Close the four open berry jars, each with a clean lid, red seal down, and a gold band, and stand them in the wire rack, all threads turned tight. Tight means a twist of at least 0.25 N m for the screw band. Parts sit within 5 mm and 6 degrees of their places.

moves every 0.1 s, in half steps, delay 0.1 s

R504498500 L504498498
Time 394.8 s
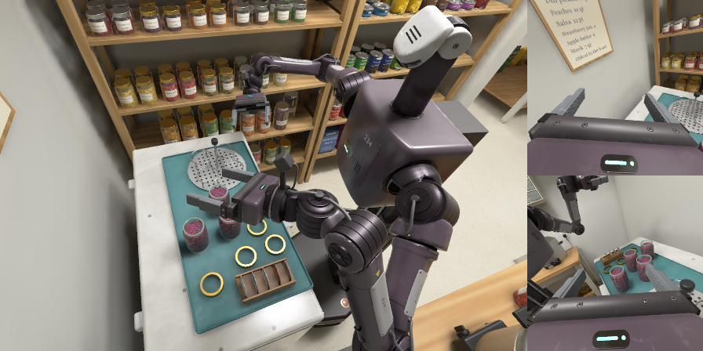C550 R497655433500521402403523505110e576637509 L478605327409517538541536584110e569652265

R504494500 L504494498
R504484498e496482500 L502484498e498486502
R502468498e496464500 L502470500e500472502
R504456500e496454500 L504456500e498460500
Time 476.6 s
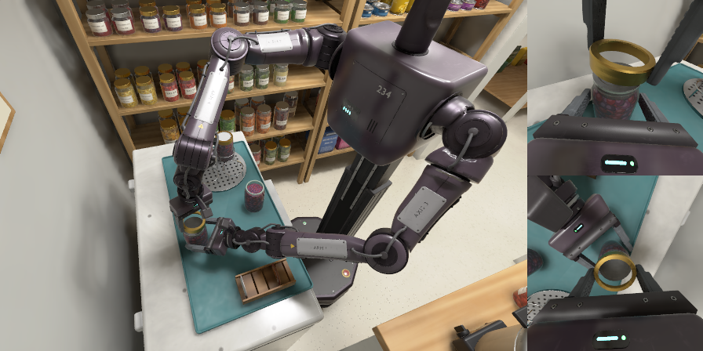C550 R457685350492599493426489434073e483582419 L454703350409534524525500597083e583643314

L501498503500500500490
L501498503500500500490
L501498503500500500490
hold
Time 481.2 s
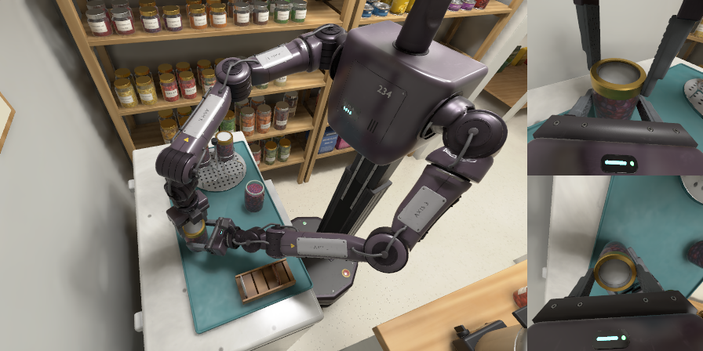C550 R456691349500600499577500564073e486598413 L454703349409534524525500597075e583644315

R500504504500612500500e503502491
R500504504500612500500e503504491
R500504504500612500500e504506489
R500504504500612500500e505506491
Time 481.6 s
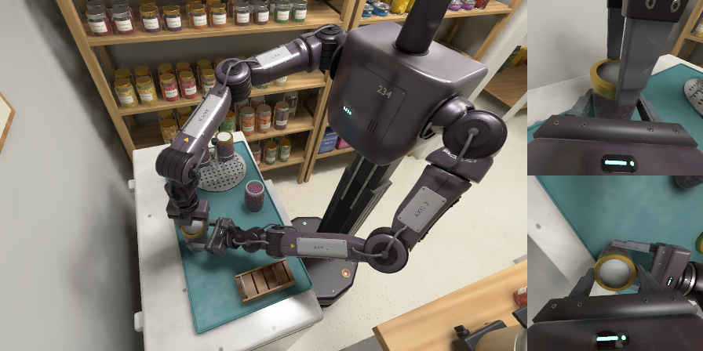C550 R456692349500600499599500484073e486599413 L454703349409534523525500597075e583644315

R500504504500612500500e505506491
R500504504500612500500e505506487
R500504504500604500510
R500504504500566500500e506506489
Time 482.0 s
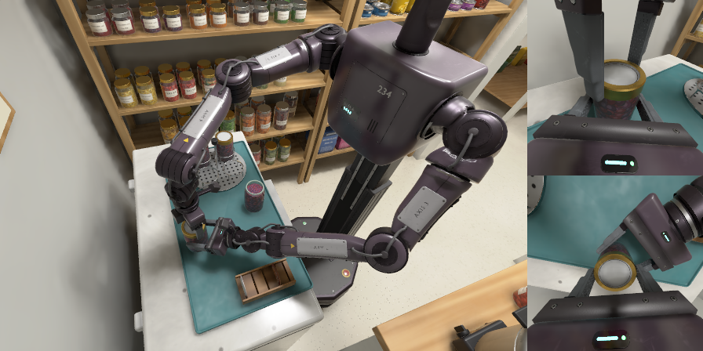C550 R456692349500600500555500416073e486599413 L454703349409534523525500597075e583644315

hold
hold
hold
hold
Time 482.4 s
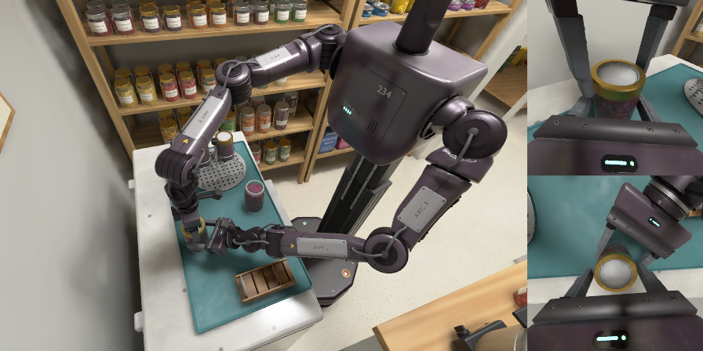C550 R456693349500600500538500407083e487600412 L454703350409534523525500597075e583644315

R503496503500494500500
R503496503500456500500
R504498501499414502500
R504498501499396502500
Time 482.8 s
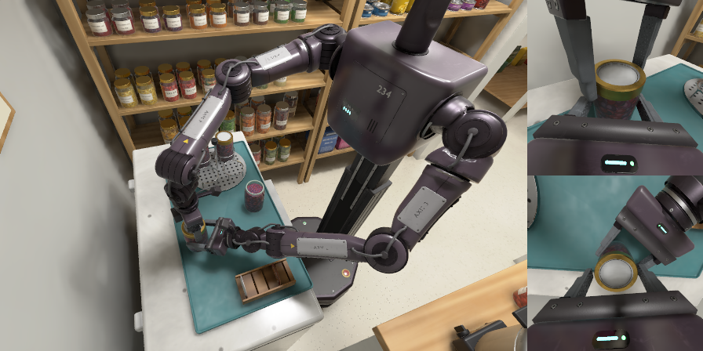C550 R456693349500600500558500419083e486599412 L454703350409534523525500597075e583644315

R503498503500394500500
R503496503500394500500e502478484
R503498503500394500500
R501498503500394500500
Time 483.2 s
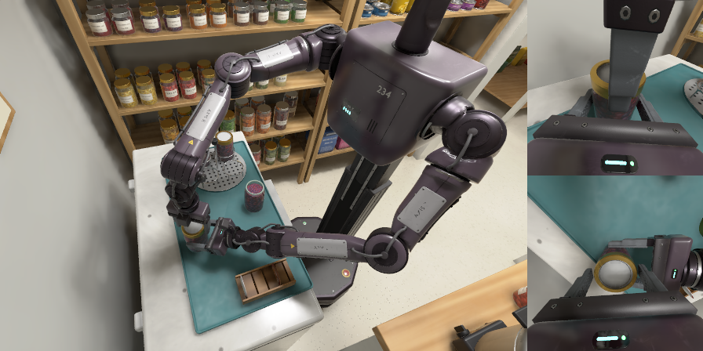C550 R456692349500600500599500487083e486595412 L454703350409534523525500597075e583644314

R502498501500394500500
R504498501500394500500
R503496503499394502500e506476485
R503498503499394502500
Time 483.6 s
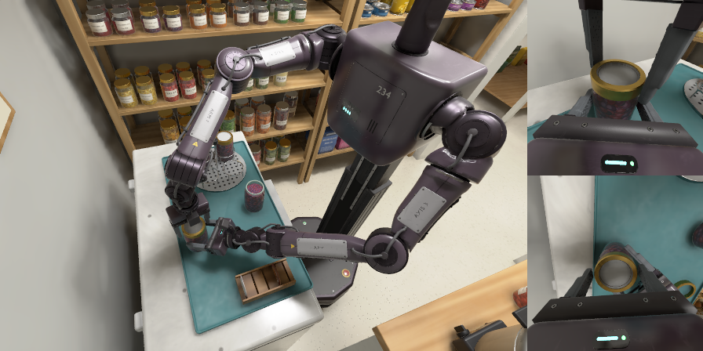C550 R456693349500600500578500563083e486590410 L454703350409534524525500597075e583644314

R501498503500394500500e508502490
R503498503500394500500
R500498504500394500500e503506492
R501496503500394500500e505508491
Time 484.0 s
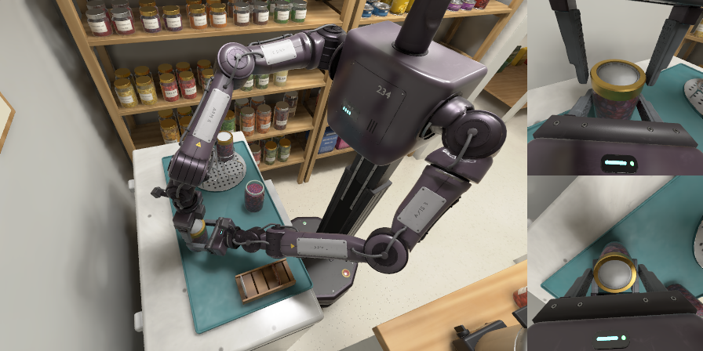C550 R456692349500600500507500600083e487587409 L454703350409534524525500597075e583644314

R505500504500394500500e505508493
R504498501500394500500e505508491
R501498503500400500481e505508493 Le492496504
R501498503500438500500
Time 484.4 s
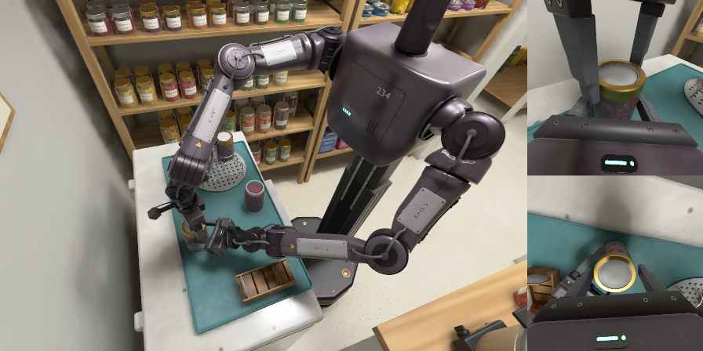C550 R456692349500600500433500574083e487587409 L454703350409534523525500597075e583645314

hold
R505500504500498500500
hold
hold
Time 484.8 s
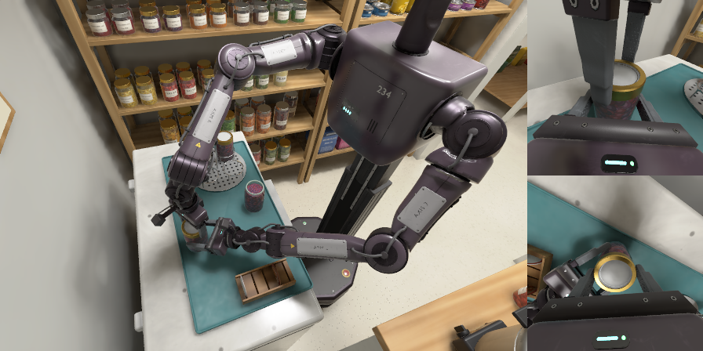C550 R456692349500600500421500561074e487587409 L454703350409534523525500597075e583644314

R502498505500508500500
R500498504500544500500
R501498503500584500500
R503498503499602502500
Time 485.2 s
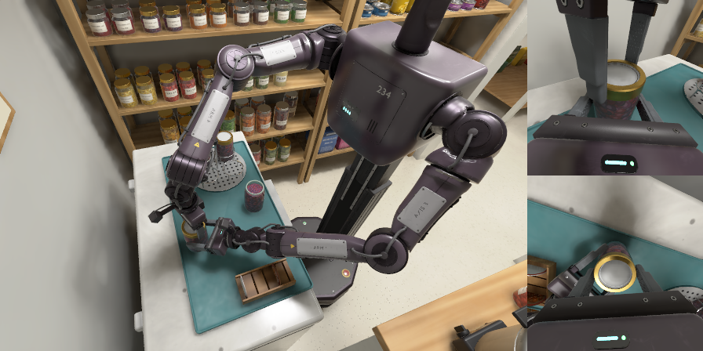C550 R456692349501600500437500578074e487588409 L454703350409534524525500597075e583644314

R503498503499604502500
R503498503500604500500
R501498503500604500500
R503498503500604500500
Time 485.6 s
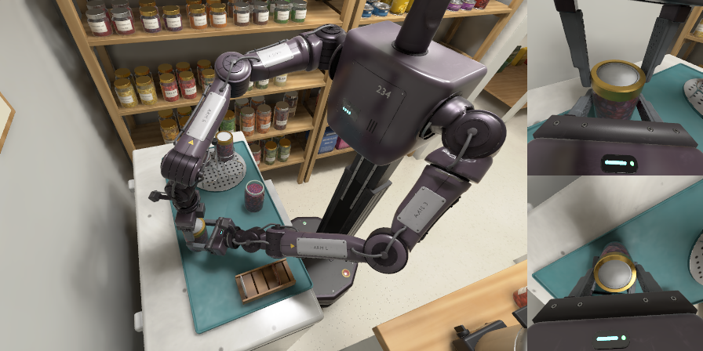C550 R456692349500600500512500599074e486594412 L454703350409534524525500597075e583644314

R504498501500604500500
R502498501500604500500
R502498501500604500500e508510490
R502498501500604500500
